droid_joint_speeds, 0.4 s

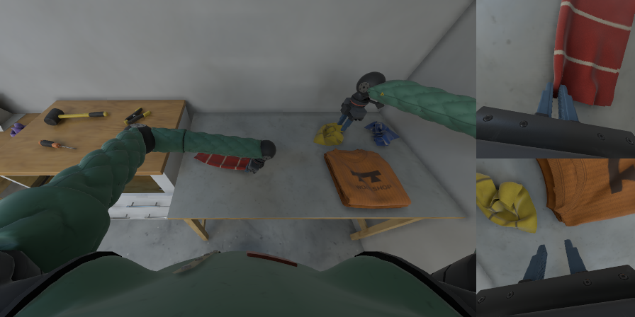R joints 74 70 -83 101 -97 83 -59, 738 -517 1021, 0 1 -100, -100 0 0, 32. L joints 65 18 -99 104 54 -101 164, 610 -54 828, 14 34 -93, 96 -29 3, 11. Torso joints 801. Base. Head 0 53. Camera 139 -6 1552, 60 0 -80, 0 -100 0

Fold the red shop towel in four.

[0.00, 0.00, 0.00, 0.00, 0.00, -0.01, 0.00, 0.71, 0.06, 0.00, 0.05, 0.07, 0.08, -0.08, 0.02, 0.95, 0.004, 0.000, 0.000, 0.000, 0.00, 0.00]
